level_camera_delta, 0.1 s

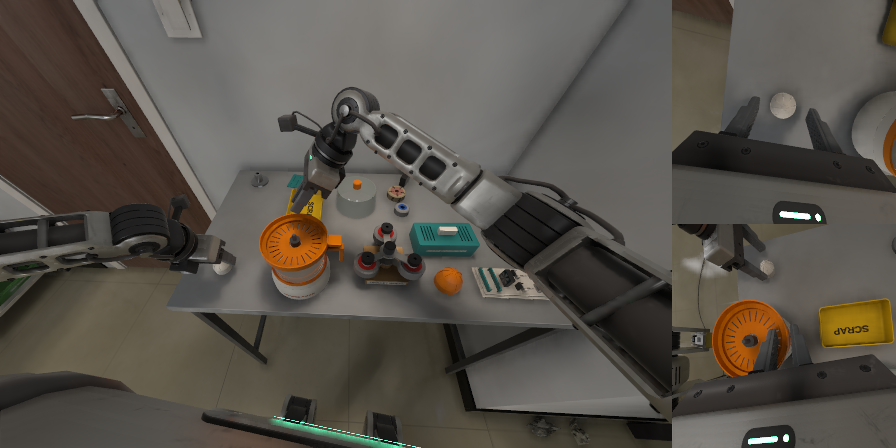R -80 323 339, -53 84 -9, -7 7 100, 18. L -281 448 280, 2 94 34, 100 0 -6, 65. Base. Head 9 49. Camera 1315, 0 75 66, 100 0 0

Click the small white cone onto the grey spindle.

R521483502500517499500 L500517500500500500500 B500500500
